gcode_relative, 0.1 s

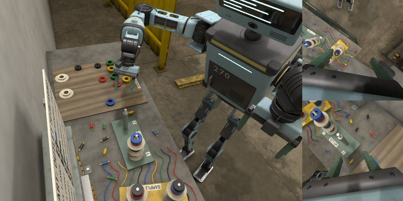R 527 -313 1019, 39 26 -88, 56 -83 0, 62. L 506 268 1259, 0 0 -100, 0 100 0, 110. Base. Camera 985 259 1755, -51 -44 -74, -72 69 9

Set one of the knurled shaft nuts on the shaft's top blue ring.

T1 G91 G1 X-7.5 Y-23.2 Z-5.6 A-1.1 B1.3 C2.7 S61.9
